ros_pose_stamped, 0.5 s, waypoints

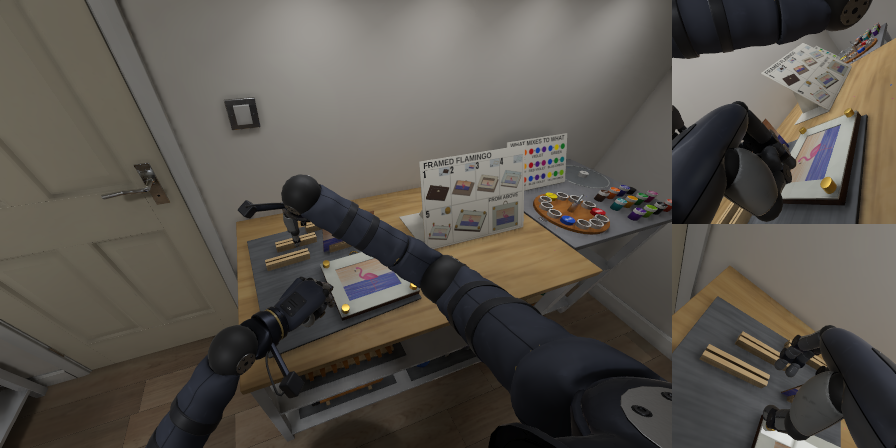R 615 -54 187, 1 1 -100, 100 0 1, 40, tips 15 19 124, 24 75 126, 6 75 125, -10 40 66, -22 39 59. L 421 -95 141, 31 -50 -81, -42 69 -59, 0, tips 21 -44 80, 17 -48 124, 6 -43 75, -10 -40 66, -22 -39 60. Base. Camera 130 -24 645, 72 -21 -66, -28 -96 0
right_pose: {position: {x: 0.6150, y: -0.0539, z: 0.1868}, orientation: {x: -0.705, y: -0.709, z: -0.004, w: 0.000}}
right_gripper: {position: 0.0403}
right_thumb: {thumb_x: 0.0148, thumb_y: 0.0194, thumb_z: 0.1241}
right_index: {index_x: 0.0239, index_y: 0.0745, index_z: 0.1255}
right_middle: {middle_x: 0.0064, middle_y: 0.0749, middle_z: 0.1254}
right_ring: {ring_x: -0.0098, ring_y: 0.0398, ring_z: 0.0659}
right_little: {little_x: -0.0217, little_y: 0.0393, little_z: 0.0595}
left_pose: {position: {x: 0.4214, y: -0.0946, z: 0.1408}, orientation: {x: -0.258, y: 0.915, z: -0.298, w: 0.083}}
left_gripper: {position: 0.0000}
left_thumb: {thumb_x: 0.0210, thumb_y: -0.0444, thumb_z: 0.0803}
left_index: {index_x: 0.0173, index_y: -0.0475, index_z: 0.1243}
left_middle: {middle_x: 0.0058, middle_y: -0.0434, middle_z: 0.0745}
left_ring: {ring_x: -0.0103, ring_y: -0.0399, ring_z: 0.0665}
left_little: {little_x: -0.0220, little_y: -0.0389, little_z: 0.0599}
base: {forward: 0.0000, left: 0.0000, turn_left: 0.000}

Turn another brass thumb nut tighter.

right_pose: {position: {x: 0.6120, y: -0.0536, z: 0.1890}, orientation: {x: -0.705, y: -0.709, z: -0.001, w: 0.002}}
right_gripper: {position: 0.0401}
right_thumb: {thumb_x: 0.0147, thumb_y: 0.0195, thumb_z: 0.1240}
right_index: {index_x: 0.0238, index_y: 0.0751, index_z: 0.1253}
right_ring: {ring_x: -0.0098, ring_y: 0.0396, ring_z: 0.0658}
right_little: {little_x: -0.0215, little_y: 0.0394, little_z: 0.0595}
left_pose: {position: {x: 0.4218, y: -0.0945, z: 0.1407}, orientation: {x: -0.258, y: 0.915, z: -0.298, w: 0.083}}
left_thumb: {thumb_x: 0.0218, thumb_y: -0.0440, thumb_z: 0.0802}
left_index: {index_x: 0.0176, index_y: -0.0472, index_z: 0.1242}
left_ring: {ring_x: -0.0104, ring_y: -0.0402, ring_z: 0.0667}
left_little: {little_x: -0.0223, little_y: -0.0391, little_z: 0.0605}
